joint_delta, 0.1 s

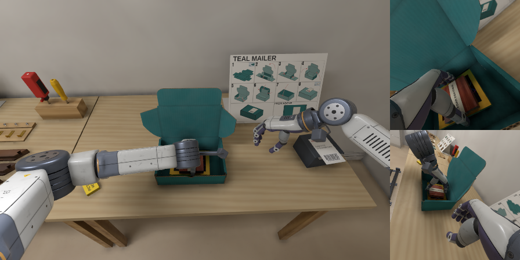R joints 39 58 -42 101 93 -61 -27, 515 -232 145, -9 17 -98, 57 81 9, 35, tips 15 22 125, 21 72 125, 4 72 126, -13 73 122, -28 75 109. L joints 56 22 -87 99 21 -80 84, 527 11 35, 0 0 -100, -100 -2 0, 96, tips 15 10 124, 21 -103 125, 4 -104 125, -13 -103 122, -27 -101 104. Torso joints 692. Base. Head 0 48. Camera 129 0 652, 67 0 -74, 0 -100 0

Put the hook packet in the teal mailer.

R500500500500500500500501t500500500i500500500m500500500r500500500l500500500 L503501503504503495498500t500500500i500500500m500500500r500500500l499499499 B500500500
